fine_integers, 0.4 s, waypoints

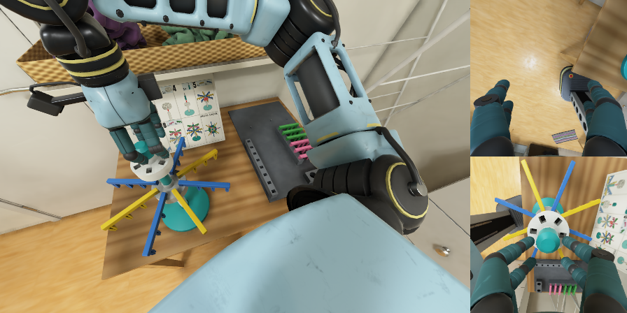R 362 -38 342, 1 -1 -100, 96 -28 1, 40, tips 19 -28 131, 19 28 131, -19 28 131, -19 -28 131. L 354 379 236, 0 0 -100, 0 -100 0, 112, tips 19 66 131, 19 -66 131, -19 -66 131, -19 66 131. Base. Head -38 54. Camera 111 -44 572, 46 -36 -81, -62 -79 0
36180,-3844,34214,25085,18720,25,3994,1892,-2825,13062,1857,2790,13104,-1857,2788,13086,-1857,-2809,13083,35384,37871,23623,31393,15,-30,11170,1856,6611,13104,1857,-6614,13101,-1857,-6613,13101,-1857,6613,13101,0,0,0,-6625,9428

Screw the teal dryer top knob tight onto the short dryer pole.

37857,-3457,34164,13063,28427,78,3974,1892,-2812,13063,1857,2828,13027,-1857,2761,13094,-1857,-2785,13088,35363,37871,23627,31405,15,-39,11170,1856,6610,13104,1857,-6614,13101,-1857,-6613,13101,-1857,6613,13101,-4,5,-2,-6619,9426
